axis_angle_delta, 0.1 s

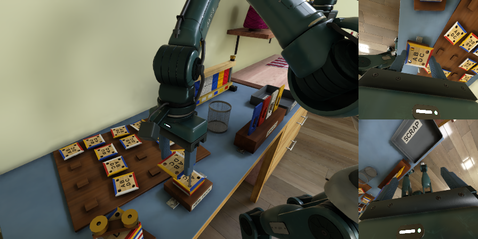R 400 -116 302, 0 0 -100, 0 -100 0, 110. L 86 522 144, 0 0 -100, 86 51 0, 58. Base. Camera -196 607 439, 81 -25 -53, -29 -96 2

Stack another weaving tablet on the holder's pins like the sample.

right position: 0.0 0.0 0.0
left position: 0.5 -0.9 -0.1; gripper: 4.9
base: 0.0 0.0 0.0
